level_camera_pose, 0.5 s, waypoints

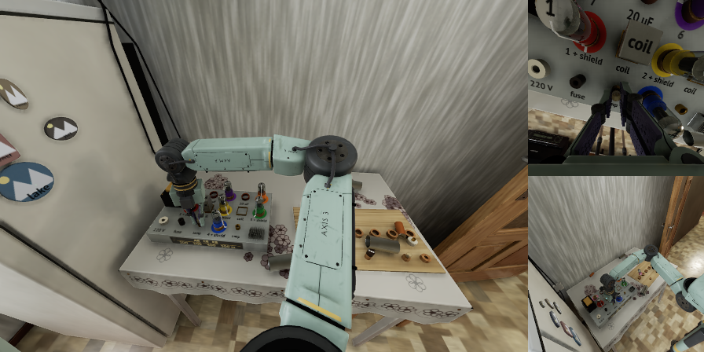R -221 475 377, 0 100 0, 98 0 20, 12. Base. Head 20 38. Camera 566, 0 61 79, 100 0 0
R445619344500600500598500520012 B500500500 E500500

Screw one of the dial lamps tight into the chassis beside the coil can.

R445619345500600500562500422008
